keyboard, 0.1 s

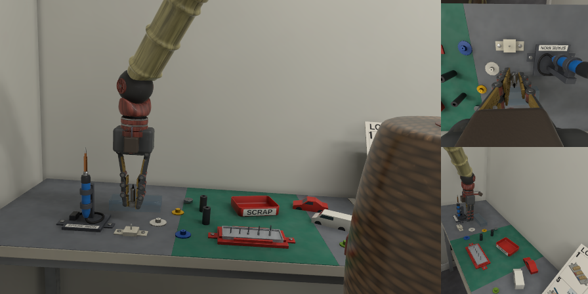R -196 336 869, 0 100 0, -100 0 -6, 20. Camera 1197, 2 21 98, 100 -7 0

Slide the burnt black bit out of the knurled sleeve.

> d4 s18 x10
